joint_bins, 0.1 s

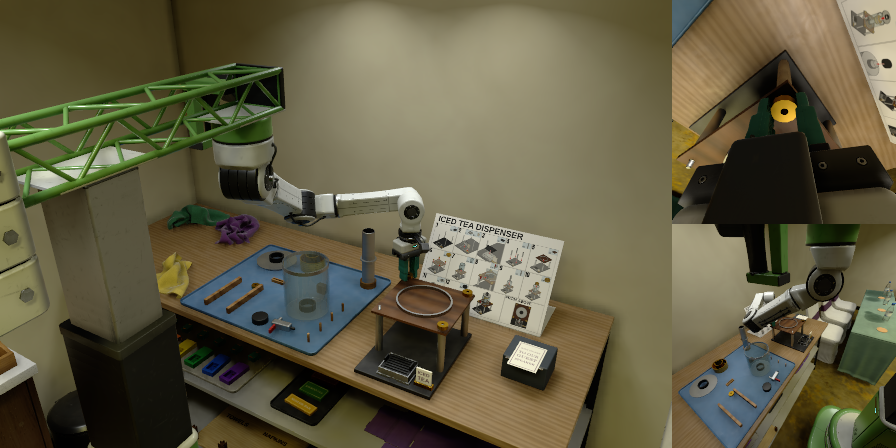R joints -18 55 79 85 -54 -96 -125, 761 -244 172, -1 0 -100, 89 -45 0, 28. Torso joints 612. Base. Camera -685 -869 1073, 77 47 -42, 51 -86 -2

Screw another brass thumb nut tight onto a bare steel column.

128 132 132 127 123 132 167 0 128 128 128 128
